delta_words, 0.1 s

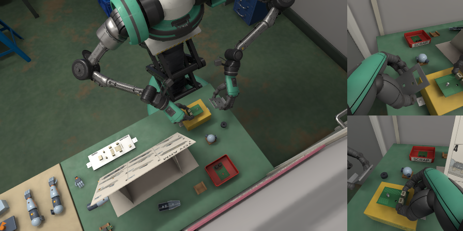R 17 979 444, 57 76 31, 47 1 -88, 18, tips 15 25 124, 16 70 125, 6 45 63, -10 42 56, -22 42 51. L 154 966 488, -50 82 -28, -48 0 88, 51, tips 14 -12 125, 24 -78 125, 6 -78 126, -10 -43 56, -22 -42 51. Base. Camera 1070, -5 91 40, 100 6 0

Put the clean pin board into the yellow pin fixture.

R down 5 near 1 close 15t501514496i501486496m500499501r500499500l501500501 L right 0 close 15t501484498i499508499m500508498r500501501l501500500 B500500500
